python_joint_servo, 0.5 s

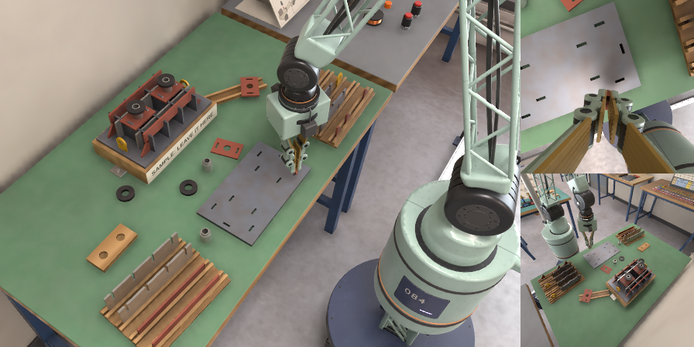R joints 79 14 142 -7 26 46, 94 -426 920, -5 1 -100, -87 49 5, 4. Torso joints 21. Base. Camera 878 -60 2001, -52 -31 -80, -54 84 3
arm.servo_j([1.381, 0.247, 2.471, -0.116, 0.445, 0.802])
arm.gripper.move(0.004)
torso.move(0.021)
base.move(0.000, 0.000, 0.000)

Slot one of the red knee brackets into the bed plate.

arm.servo_j([1.195, 0.317, 2.407, 0.002, 0.454, 1.520])
arm.gripper.move(0.000)
